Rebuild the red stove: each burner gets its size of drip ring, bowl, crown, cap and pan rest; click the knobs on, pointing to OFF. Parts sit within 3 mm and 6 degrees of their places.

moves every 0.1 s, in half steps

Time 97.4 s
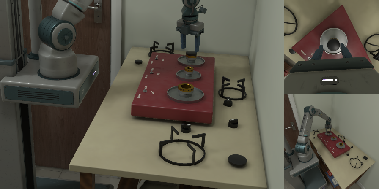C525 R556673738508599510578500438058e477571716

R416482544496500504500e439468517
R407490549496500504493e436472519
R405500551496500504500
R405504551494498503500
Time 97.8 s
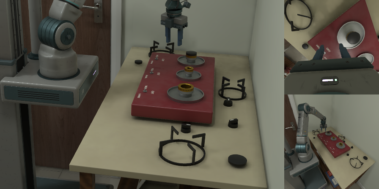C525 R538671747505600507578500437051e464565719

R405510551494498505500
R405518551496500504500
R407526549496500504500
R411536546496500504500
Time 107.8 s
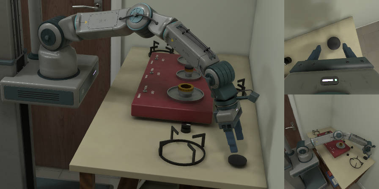C525 R581690563532594487462500408073e505614635

R506526483
R502514496
R500504500
hold
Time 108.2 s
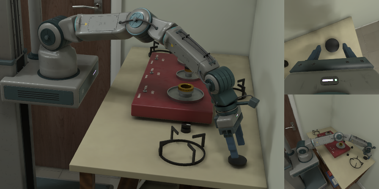C525 R581693561533594486461500408073e505617632

hold
hold
hold
R502508498
R504516498500502500500
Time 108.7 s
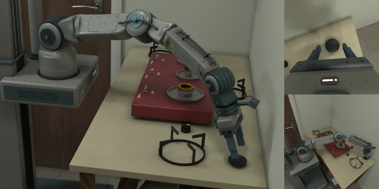C525 R582694561533594486461500408073e505618632

R504528496
R506530495
R504530498
R502526500
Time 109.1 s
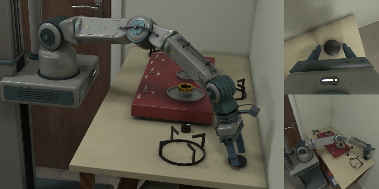C525 R583700561532594486460500408073e505623631

R500516500
hold
R500502500
R500500502500500500460
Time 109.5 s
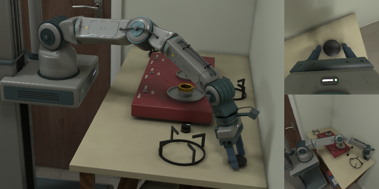C525 R583702561532594486460500408073e505624630

R500500502500500500460
R500498500500500500460
R500498500500500500490
R500496500500500500490
R498486504500500500490
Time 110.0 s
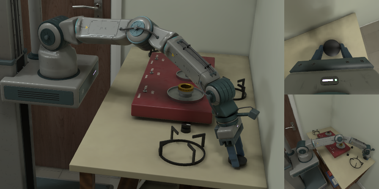C525 R583702561532594486460500408057e505624631

R495472513
R488458534e509442545
R478450557
R468448578
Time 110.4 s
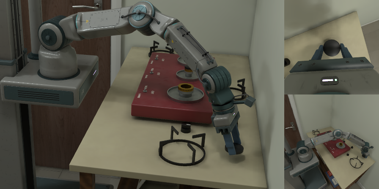C525 R579693569533593486460500408057e507613639

R464448591
R462450597
R463452599
R462454597
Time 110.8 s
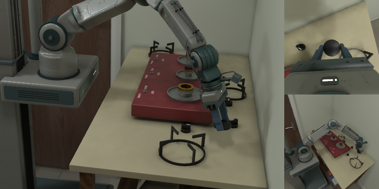C525 R572684588533593486460500408057e503592655

R462456597
R463456599e462432579
R463458599
R463458599
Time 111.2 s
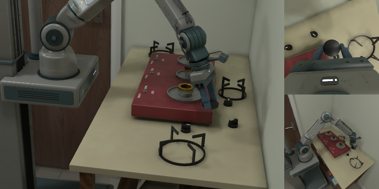C525 R564675608533593486460500408057e495577671

R462460597
R463462599
R463464599
R463464599
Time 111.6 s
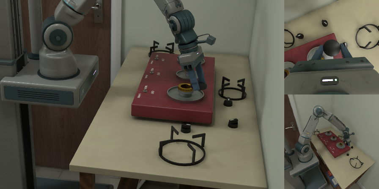C525 R555668629532594486460500408057e483566684

R463468599e439464563
R466476594
R471486582
R480502553
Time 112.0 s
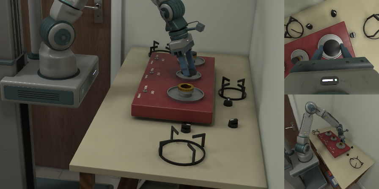C525 R548663647532594486460500409057e471559695

R489516527
R497516510500498500500
hold
hold
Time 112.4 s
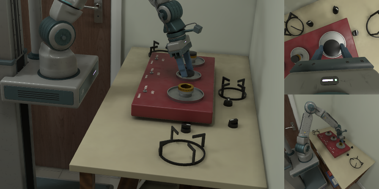C525 R547666649532594486460500408057e470559696

hold
R500500500
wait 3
R500508500
R500520500
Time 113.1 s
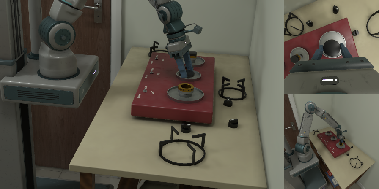C525 R547667649532594486460500408057e470559696

R500534498
R500542498
R500540500
R500530502
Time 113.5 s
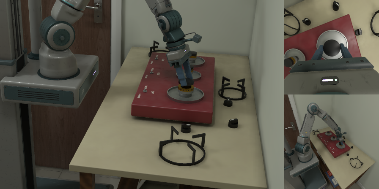C525 R548675649532594486460500408057e474561694

R500520500
R500516500
R500510500
hold
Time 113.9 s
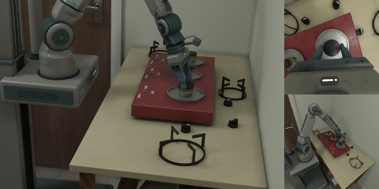C525 R548678649533593486460500408057e476562693

hold
R500504500500500502512
hold
hold
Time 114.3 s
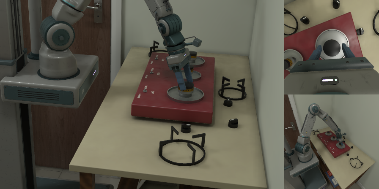C525 R548679649532594486460500408069e477563693

hold
R498496500
R500484500
R500470496502498500500
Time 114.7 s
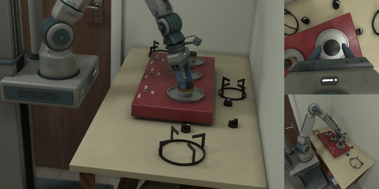C525 R548677648532594486461500408069e476562693

R501460476502490504500
R501458452503480510500e499494472
R503470421503472512500e517506452
R503484403504468514460e533516436
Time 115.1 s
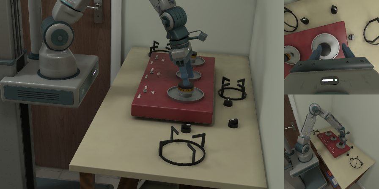C525 R548669637528596492475500403069e476561688

R502498391504468516460e546526426
R502506391504466516460e550534424
R502512391502466514500e550542424
R502516391502466514500
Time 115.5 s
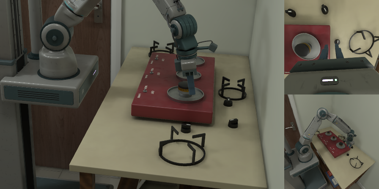C525 R549671614518598500499500400023e486568673

R502520393500468514500
R502524393498468514500
R502526393498468514500
R502530395498468514500
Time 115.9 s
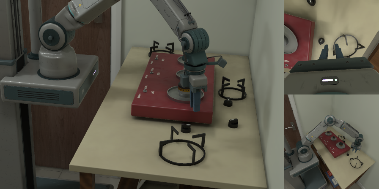C525 R550675595509600502520500402023e494580656

R501534403495470513500e530572430
R501538419495474511500e526568443
R502536449497482506500
R501534476498490504500
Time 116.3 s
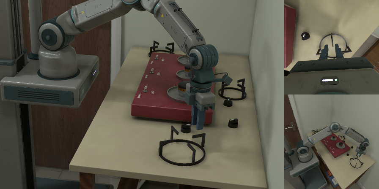C525 R550683578500600501538500408023e499593643

R499522494
hold
hold
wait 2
R500514500
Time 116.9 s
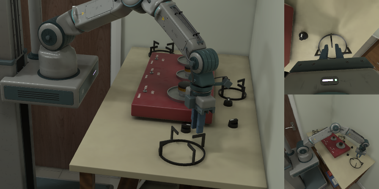C525 R550685578500600500539500408023e500595643

R500526500
R500536498
R500534500
R500524500
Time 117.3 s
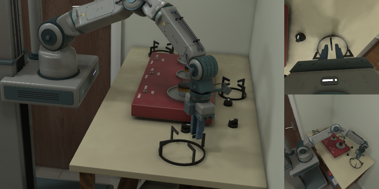C525 R550691578500600500539500408023e501598642

hold
hold
R500500500500500500477
R500500500
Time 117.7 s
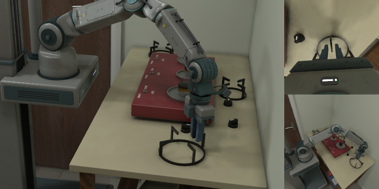C525 R550693578500600500539500408011e502599641

hold
hold
R500498500
R500484500500498500500
R500466504
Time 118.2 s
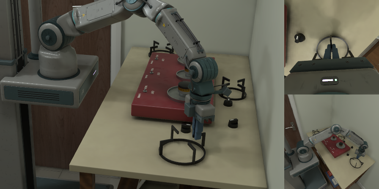C525 R551691578500600500540500408004e501598641

R500444518498496500500
R502428536498494500500
R507422562500492500500e486444554
R507426580500492500500e485442566
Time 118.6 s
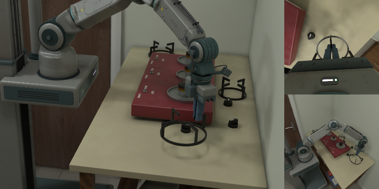C525 R551677587500600500543500410004e498589648

R508436594500492502500
R509442598500492502500
R509452602500492500500
R510458606500492500500
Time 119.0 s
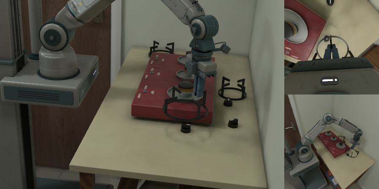C525 R553666607501600500548499412004e494578662

R510464610500492500500
R510468610500490502500e475468565
R510474610500490502500e477474563
R510480612500492502500e476476559
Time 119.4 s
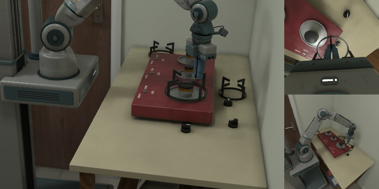C525 R555660630500600500554500416004e488570675

R510488612500492500500e476478553
R508496610500492500500e479484551
R509510600500492500500
R507524584500492502500
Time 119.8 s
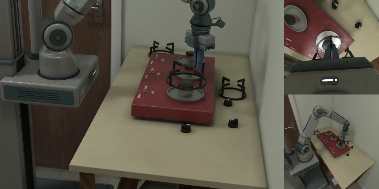C525 R556661652500600500558499419004e484567686

R504534550
R502534520
R500524504
R500510500500498500500
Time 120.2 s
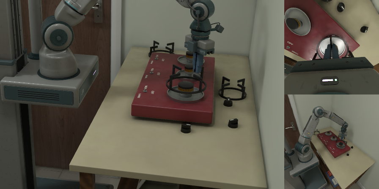C525 R557667656500600500560500420004e485568688

hold
R498496498500500500500
R500498498
hold
hold
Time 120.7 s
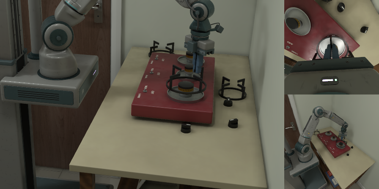C525 R556667656500600500560500420004e485568688

hold
R498514500
R498530500
R500538500
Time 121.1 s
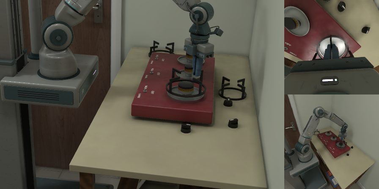C525 R556671656500600500560500420004e486569688

R500534500
R498530500498498500500
R498522500
R500512500
